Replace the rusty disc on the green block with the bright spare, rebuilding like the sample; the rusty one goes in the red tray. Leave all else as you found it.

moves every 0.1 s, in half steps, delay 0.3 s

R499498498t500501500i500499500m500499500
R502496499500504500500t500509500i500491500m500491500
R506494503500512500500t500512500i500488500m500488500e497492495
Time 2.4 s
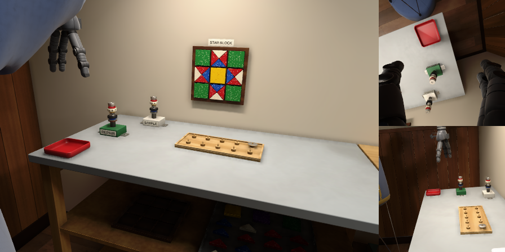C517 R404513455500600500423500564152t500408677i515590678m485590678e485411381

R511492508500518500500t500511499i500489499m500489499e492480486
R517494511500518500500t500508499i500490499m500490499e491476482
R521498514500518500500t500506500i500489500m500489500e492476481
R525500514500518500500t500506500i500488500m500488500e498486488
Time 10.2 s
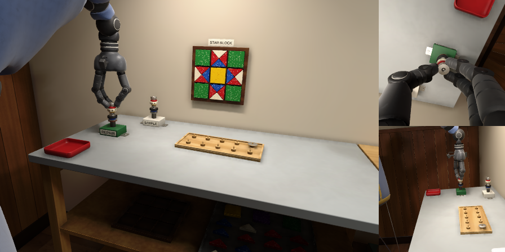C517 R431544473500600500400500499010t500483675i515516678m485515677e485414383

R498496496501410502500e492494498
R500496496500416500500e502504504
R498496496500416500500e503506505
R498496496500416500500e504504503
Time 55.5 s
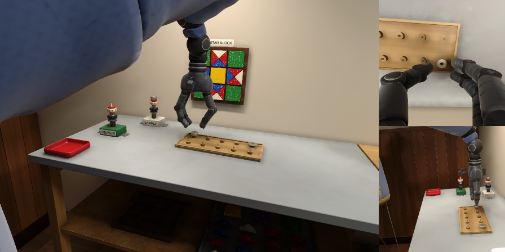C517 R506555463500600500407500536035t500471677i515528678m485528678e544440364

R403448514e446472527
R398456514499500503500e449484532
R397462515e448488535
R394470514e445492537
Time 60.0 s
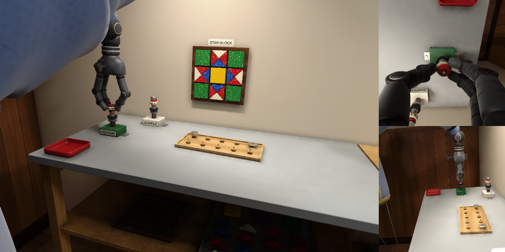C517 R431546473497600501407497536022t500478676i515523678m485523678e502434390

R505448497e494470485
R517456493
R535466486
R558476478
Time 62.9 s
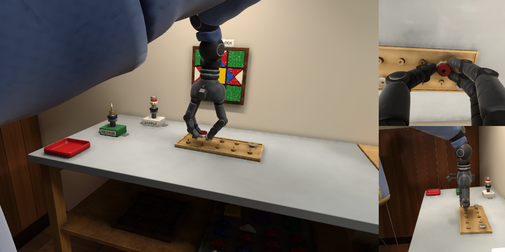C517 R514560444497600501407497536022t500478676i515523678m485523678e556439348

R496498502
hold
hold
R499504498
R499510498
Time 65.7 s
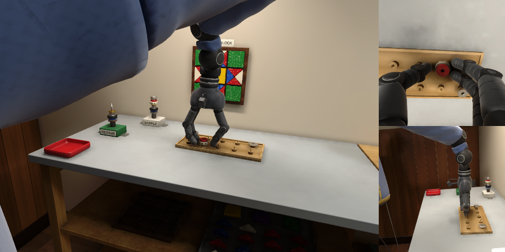C517 R514567444497600501407497536039t500468676i515529678m485529678e557443350

R497488499t500501500
R498482501t500502500
R498472501e495484496
R498460501e492478493
R490446503e489472492
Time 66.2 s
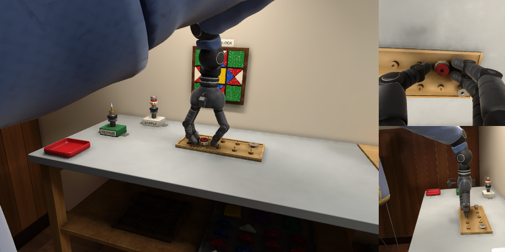C517 R514566444497600501407497536040t500467676i515529678m485529678e557442349

R480436504e485470497
R457428514e473464510
R437428522e462466523
R419434530e453470535
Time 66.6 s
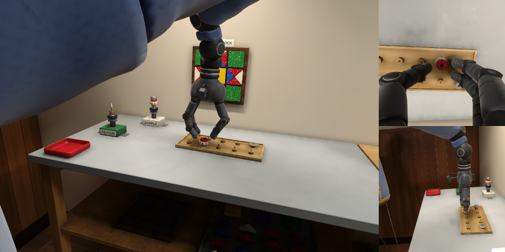C517 R514558445497600501407497536038t500469676i515529678m485529678e556437348

R408444531e449474541
R404454533e448480546
R403458534e447484549
R400466533e443488551
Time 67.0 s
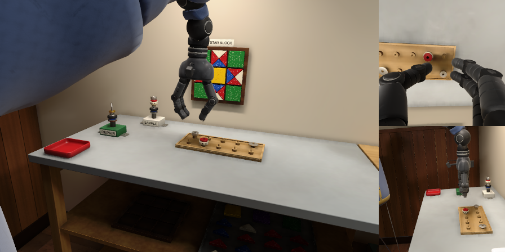C517 R502544449497600501407497536038t500469676i515529678m485529678e548429351

R398470534e439490551
R396474535e437494552
R396478535e435498553
R392482535e434500554
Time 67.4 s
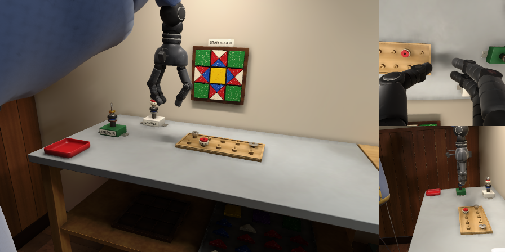C517 R481535456497600501407497536038t500469676i515529678m485529678e536424361

R393488537e431504553
R393494537e429508554
R396502535e428512552
R407510530
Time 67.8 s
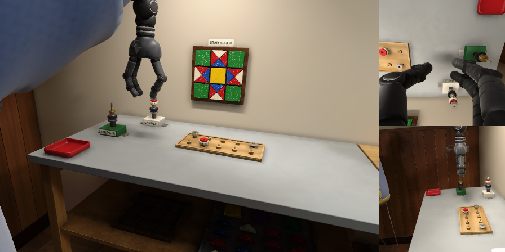C517 R460531463497600500407497536038t500469676i515529678m485529678e521423372

R425518525
R448528517
R467536511
R486548503
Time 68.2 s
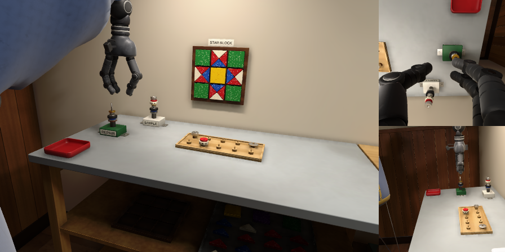C517 R438531470498600500407498536038t500469676i515529678m485529678e505424383

R496558500e509534518
R499562498
R498560496
R498548496
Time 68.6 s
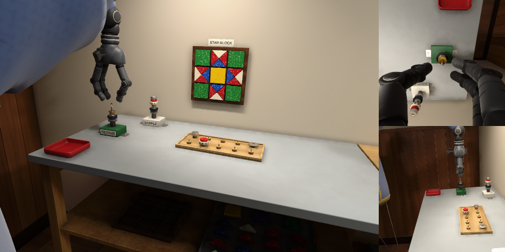C517 R431539473498600500407498536038t500469676i515529678m485529678e500430389

R499534498
R499520498
R499512498
hold
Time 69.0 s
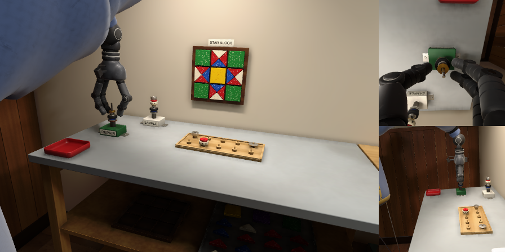C517 R431552473497600500407497536038t500469676i515529678m485529678e502437392

hold
hold
hold
hold
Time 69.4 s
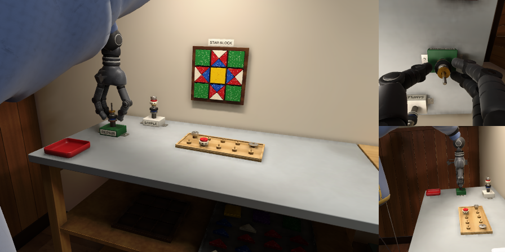C517 R431556473497600501407497536038t500469676i515529678m485529678e503439393

R498498496
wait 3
Rt500505500i500495500m500495500
hold
Rt500505500i500495500m500495500
Rt500505500i500495500m500495500
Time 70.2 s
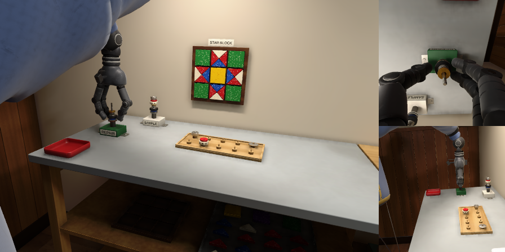C517 R431555473497600501407497536038t500469676i515529678m485529678e503439393

Rt500499500i500495500m500499500
Rt500501500i500499500m500499500
Rt500505499i500498499m500496499
Rt500508497i500496498m500494498
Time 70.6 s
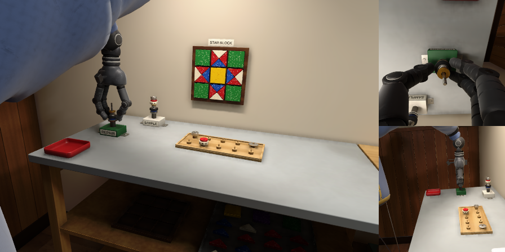C517 R431555473497600501407497536028t500474677i515524678m485525678e503439393

R499496498t500506498i500497498m500495498
R499494498t500506498i500496498m500495498
R499490498i500495499
R499486498
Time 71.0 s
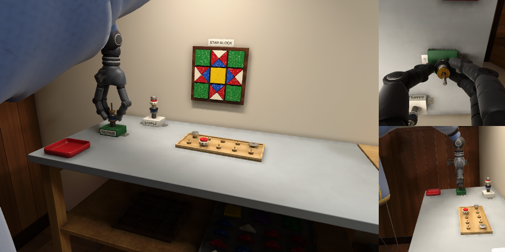C517 R431555473497600501407497536027t500475677i515523678m485524678e503439393

R499476498
R499466498
R500452500e493472488
R500438500e489464483
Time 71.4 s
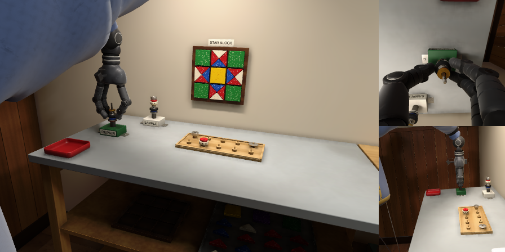C517 R431554473497600501407497536026t500475676i515523678m485524678e503438392

R500432500m500494499e491464482
R500438500t500507498i500494498m500493498e492470486
R508448498t500508498e499474485
R522458495
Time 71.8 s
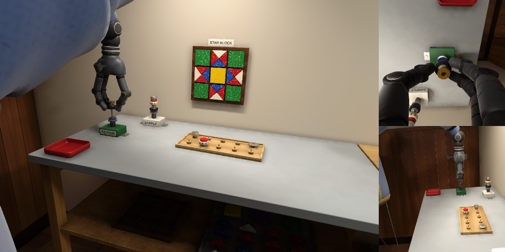C517 R431545473497600501407497536026t500475676i515523678m485524678e502432390

R545468491
R569478490
R588488487
R599496485e560496463
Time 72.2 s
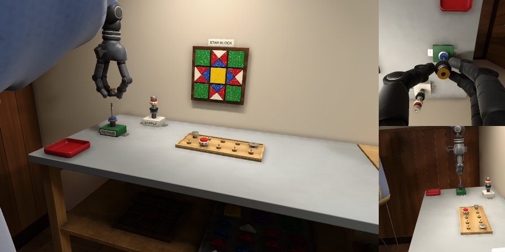C517 R433534472497600501407497536026t500475676i515523678m485524678e502426386

R607502483e561498461
R607508483e562504462
R605516484e561512465
R605522484e557514467
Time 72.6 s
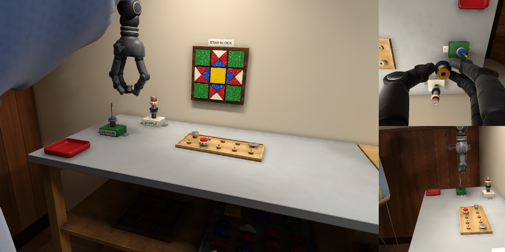C517 R451531470497600501407497536026t500475676i515523678m485524678e513424378

R602528484e554518469
R601532484e552520470
R599540485
R595546487
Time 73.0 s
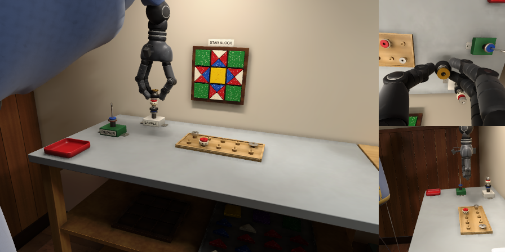C517 R474535467497600501407496536026t500475676i515523678m485524678e526425370

R582552488
R567558489
R546556493e526532497
R525550496
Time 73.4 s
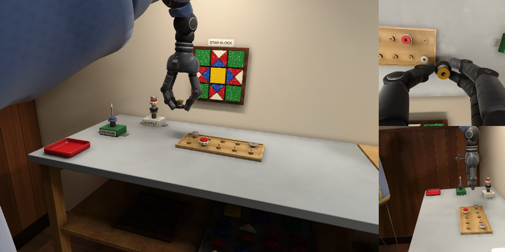C517 R496543464497600501407497536026t500475676i515523678m485524678e538430364

R508538498
R502528499
R499514498
hold
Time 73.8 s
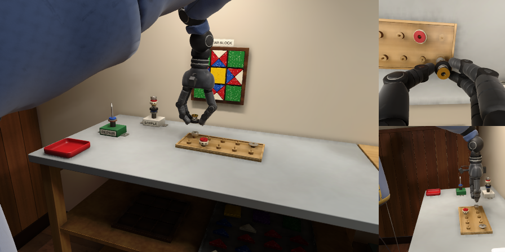C517 R507555463497600501407497536026t500475676i515523678m485524678e544437363

R497498499
hold
hold
hold
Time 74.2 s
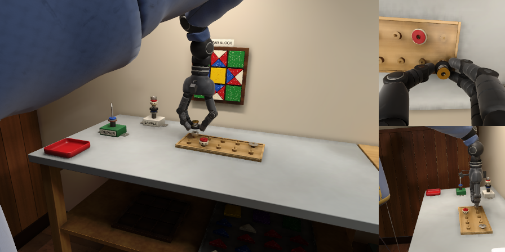C517 R507560463497600501407497536026t500475676i515523678m485524678e545439363

hold
hold
R496496500
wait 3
R499504498
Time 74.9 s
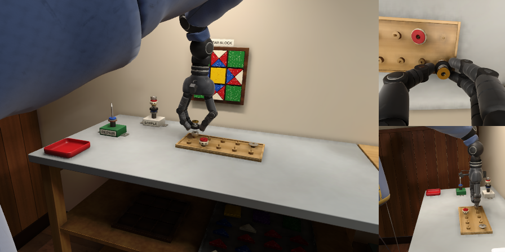C517 R507560463497600501407497536026t500475676i515523678m485524678e545439363

R501510497500498500500
R501514497
R499514498
R497510499
R497506499
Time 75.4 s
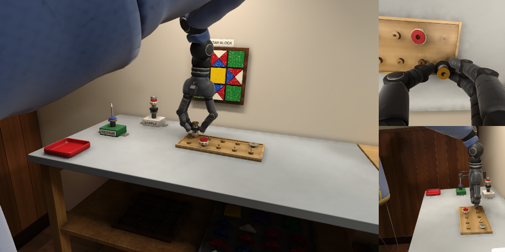C517 R507561462497600501406497535026t500475676i515523678m485524678e545440363

hold
R497500499
hold
hold
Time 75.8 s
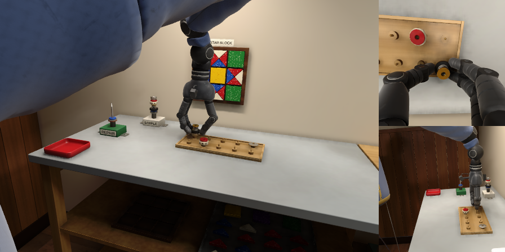C517 R508564462497600501406497535026t500475676i515523678m485524678e546442364

Rt500506498i500496499m500495499
Rt500502500i500499500m500498500
Rt500499500i500501500m500501500
Rt500498500i500502500m500502500
Rt500497500i500503500m500503500
Rt500496500i500504500m500504500
Ri500504500
hold
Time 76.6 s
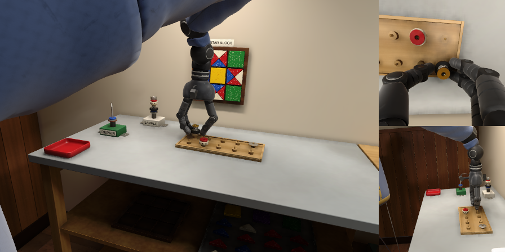C517 R508564462497600501406497535030t500473677i515525678m485526678e546442364

hold
hold
hold
R497494499
R497492499
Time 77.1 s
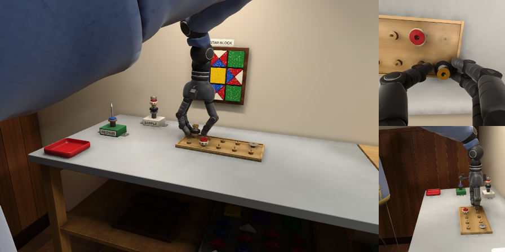C517 R508564462497600501406497535037t500469677i515529678m485529678e546442364

R497488499
R498484501
R498474501
R497464499e491480496
R496450500e489472492
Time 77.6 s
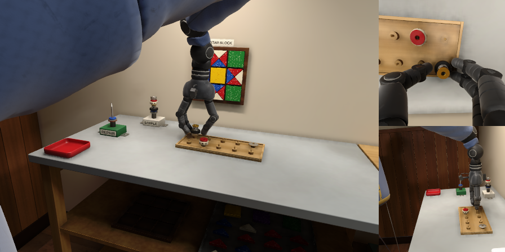C517 R507563462497600501406497535037t500469677i515529678m485529678e546441363

R491440500e487470493
R477438503e481472499
R456436508e472470506
R431440510e464474517
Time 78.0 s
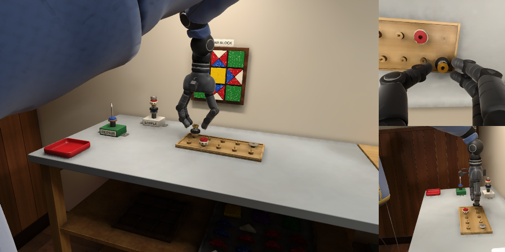C517 R507556462497600501406497535037t500469677i515529678m485529678e544437362

R414444512e456474524
R403454514e453480530
R398458514e450482534
R394464514e447486537
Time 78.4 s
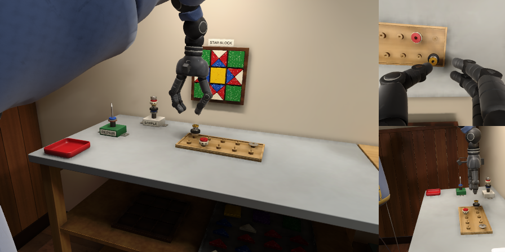C517 R499543464497600501406497535037t500469677i515529678m485529678e539430362

R394470514e446492538
R395476516e444496539
R390480516e442498540
R390486516e440500541
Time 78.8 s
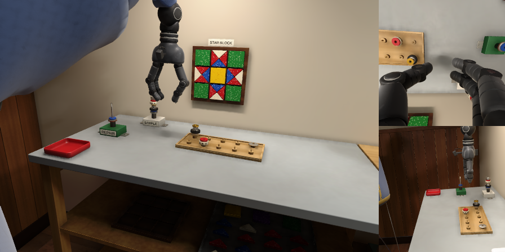C517 R478534466497600501406497535037t500469677i515529678m485529678e528425368

R392490515e440504541
R394498514e441510543
R401506515e445514541
R420518511e454518536
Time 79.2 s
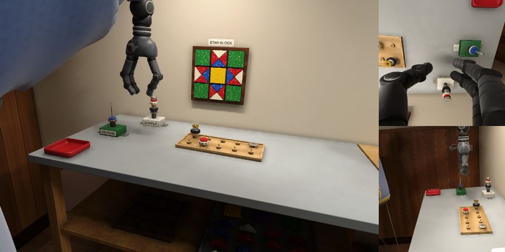C517 R456530469497600501406497535037t500469677i515529678m485529678e515423376

R438528508
R462536502
R482544501
R495556498
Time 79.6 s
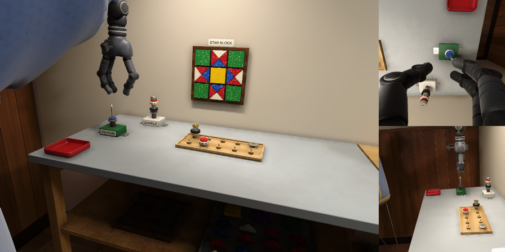C517 R436532472498600500406498535037t500469677i515529678m485529678e502425384

R499564498
R499564498e511538517
R499558498
R499546498
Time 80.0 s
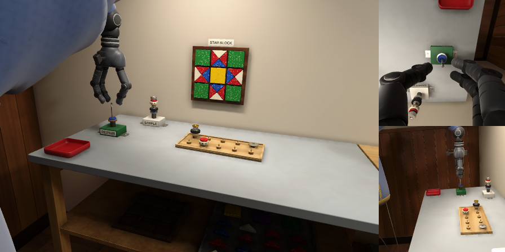C517 R430542473497600500406497535037t500469677i515529678m485529678e501431389

R499532498
R499520498
R496512497
R497504499
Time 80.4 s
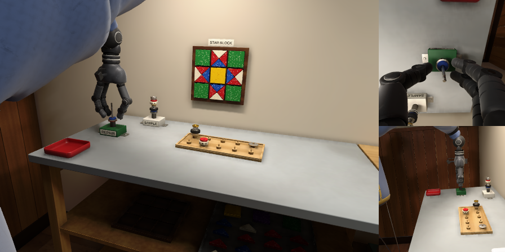C517 R431555473497600500406497535037t500469677i515529678m485529678e502438392

hold
hold
hold
hold
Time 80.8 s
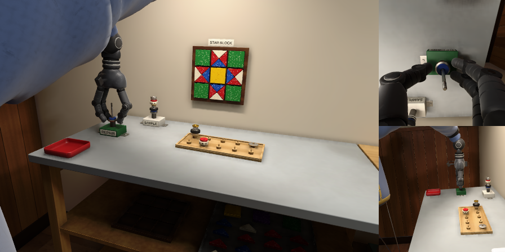C517 R430558473497600501406497535037t500469677i515529678m485529678e503440393

R499498498
R501498497
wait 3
Rt500506500i500495500m500494500
hold
Rt500506500i500495500m500494500
Rt500506500i500495500m500494500
